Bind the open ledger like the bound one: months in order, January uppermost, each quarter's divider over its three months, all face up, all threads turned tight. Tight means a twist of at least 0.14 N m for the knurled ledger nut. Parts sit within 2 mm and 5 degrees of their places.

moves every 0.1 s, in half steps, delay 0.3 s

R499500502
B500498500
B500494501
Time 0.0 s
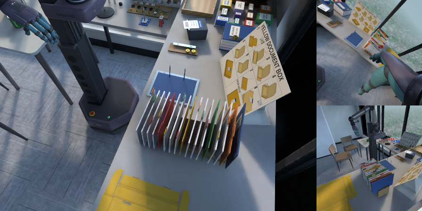C558 R388624410500600500597500476096t515488623i521606624m504606625r487607622l472604602e403540482

B500488502
B500481503
R499500497 B501475504
B501470505
B501464505
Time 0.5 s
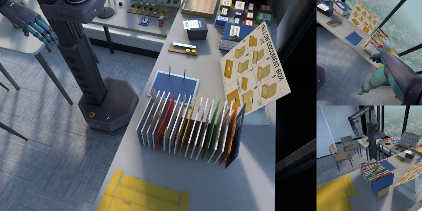C558 R388624408500600500597500476096t515488623i521606624m504606625r487607622l472604602e402540480

B501459506
B501454507
B501450508
B501446508
B502442509
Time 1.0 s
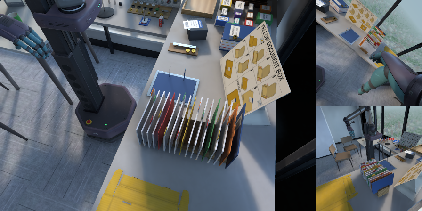C558 R386624388500600500598500478096t515488623i521606624m504606625r487607622l472604602e399540463

B502439509
B502436510
B502433510
B502431510
B502431511
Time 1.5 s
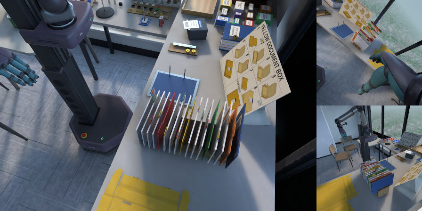C558 R384624357500600500598500481096t515488623i521606624m504606625r487607622l472604602e394540434

B502430511
B502430511
B501430511
B502430511
B502432510
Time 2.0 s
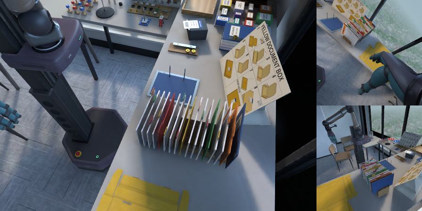C558 R382624320500600500599500485096t515488623i521606624m504606625r487607622l472604602e390540397

B502434510
B502436510
B502439509
B501443509
B501447508
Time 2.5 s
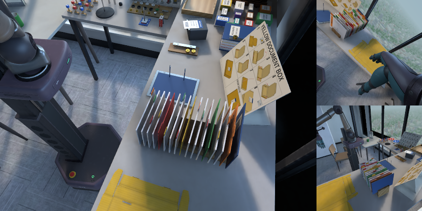C558 R383624283500600500599500490096t515488623i521606624m504606625r487607622l472604602e387540360

B501450507
B501455507
B501460507
B501465505
B501471504
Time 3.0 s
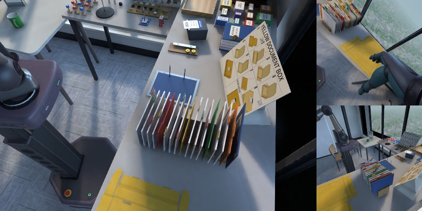C558 R384624254500600500600500493096t515488623i521606624m504606625r487607622l472604602e386540330

B500477504
B500483503
B500488502
hold
hold
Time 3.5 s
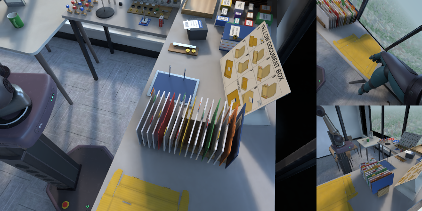C558 R385624238500600500600500495096t515488623i521606624m504606625r487607622l472604602e385540313

hold
hold
hold
hold
hold
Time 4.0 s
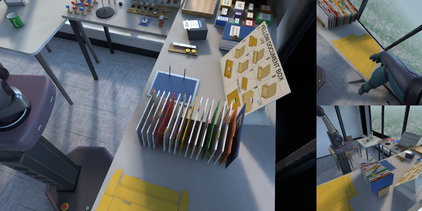C558 R385624236500600500600500495096t515488623i521606624m504606625r487607622l472604602e385540310

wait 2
Rr500497501
Ri501500500m501500500r500476499l501488505
Ri502500500m502500500r501442481l504457504
Ri502500500r502441455l507438480
Rr502465451l505452456
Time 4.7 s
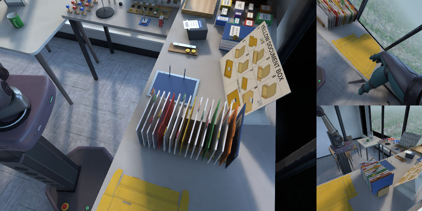C558 R385624236500600500600500495096t515488623i521606624m504606625r487606622l472604602e385540310

Rr501491469l502480458
Rl501499479
Rl501501495
Rr501500498l501500498
R499502502502502501500r501500498
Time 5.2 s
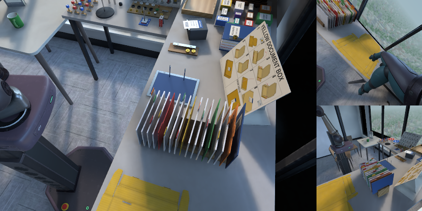C558 R385624236500600500600500495096t515488623i523606624m506606625r489540572l478537568e385540310

R498508499504504505500r500500498l500500498
R497518498505508510500r500500498
R496528495508512517500e504504493
R495538492510516522500l500501499e505504491
R495546490511520528500r500501499e508506486
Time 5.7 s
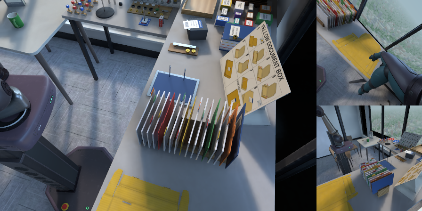C558 R385625236499600501600501493096t515488623i523606624m506606625r490540568l479538561e386540310

R493552484512526533500e512508484
R494558480510530537500e514510481
R494562475507534542500e517512480
R496566469501536543500e520514479
R498566461495536546500e521516478
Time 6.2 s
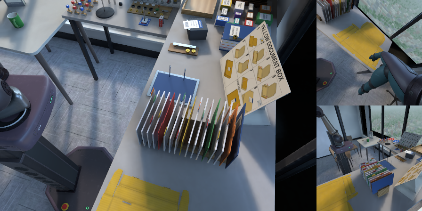C558 R383633234482598510596520481096t515488623i523606624m506606625r490540566l479539560e387541307

R503566453487536544500e525518475
R513564445479536541500e526520474
R526562436469536535500e527522475
R543560428462532528500e529524473
R562556423453528518500e530524474
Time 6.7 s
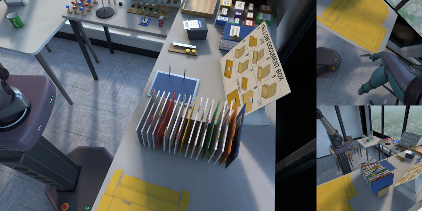C558 R381647227457588518578547458096t515488623i523606624m506606625r490540566l479539560e391544302

R584554421450522509500e531526472
R609552422447514495500e533528473
R637548427448508482500e533530473
R662546440450502467500e533532473
R685544459457496455500e534532476
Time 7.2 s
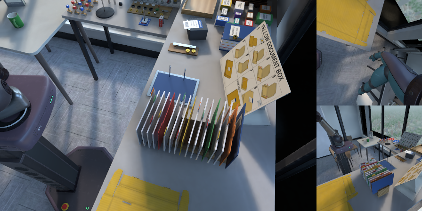C558 R391658211445584505559543431096t515488623i523606624m506606625r490540566l479539560e397549296

R701542483465490443500e534534476
R705544507476486436500e535536474
R703546534488484432500e535540474
R697546558502480428500e535542474
R688544581512478427500e534542476
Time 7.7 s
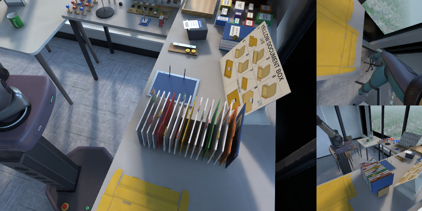C558 R426668199468592478564504423096t515488623i523606624m506606625r490540566l479539560e404556291

R678538601523476429500e531542477
R663532617532476433500e530542478
R645526627539476437500e526540481
R623520632544474445500e525538483
R604514632547474451500e524536484
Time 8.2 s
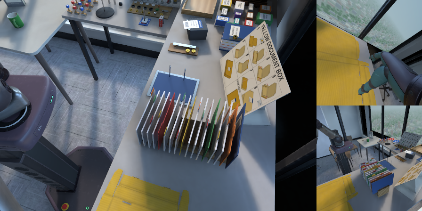C558 R467677212517597481568475432096t515488623i523606624m506606625r490540566l479539560e411564286

R585508628547476458500e520532487
R568504618545478465500e517528487
R552500605541480471500e515526491
R539498590535482477500e512522491
R527496573529486483500e510518495
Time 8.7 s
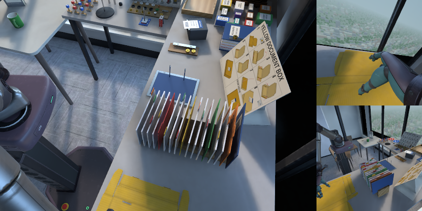C558 R492681238550585514569470435096t515488623i523606624m506606625r490540566l479539560e416571283

R518496554522490488500
R509496534514494492500
R505498519
hold
hold
